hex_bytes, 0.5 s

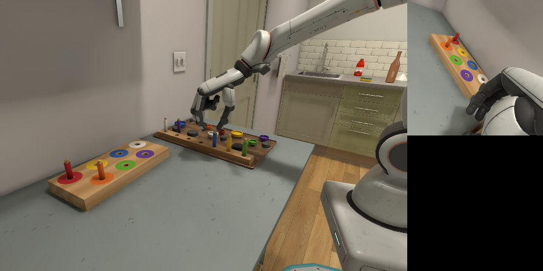R 36 263 714, -6 100 0, -100 -6 -1, 30, tips 21 40 176, 34 92 178, 9 92 178, -14 58 94, -30 56 85. Base. Camera 1248, 1 39 92, 100 -3 0

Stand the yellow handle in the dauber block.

72251D8458087F97ACC72800800800800800800800800800800800800800800800800800800
